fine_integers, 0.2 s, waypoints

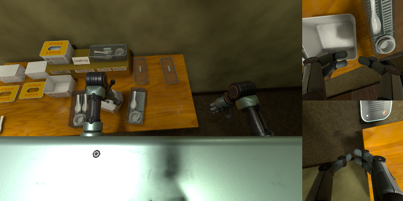R 365 -361 145, -1 0 -100, 8 100 0, 5, tips 0 -11 145, 12 11 147, -12 11 147. L 423 228 132, 0 0 -100, -44 -90 0, 23, tips 0 21 129, 12 -19 130, -12 -19 130. Base. Head 0 65. Camera 113 -2 834, 42 0 -91, 0 -100 0
36477,-36100,14531,-1297,-31311,-42,512,0,-1140,14539,1151,1067,14698,-1152,1094,14662,42316,22810,13186,30565,-7080,3,2281,0,2083,12897,1151,-1901,13020,-1152,-1915,13027,0,0,0,0,11403

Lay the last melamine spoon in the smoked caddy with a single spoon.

36442,-36151,14534,-1297,-31313,-52,482,0,-1147,14536,1152,1078,14695,-1152,1105,14658,42284,22749,13219,30573,-7084,7,2354,0,2109,12899,1152,-1946,13022,-1151,-1981,13048,-382,5987,-2,-4,11403
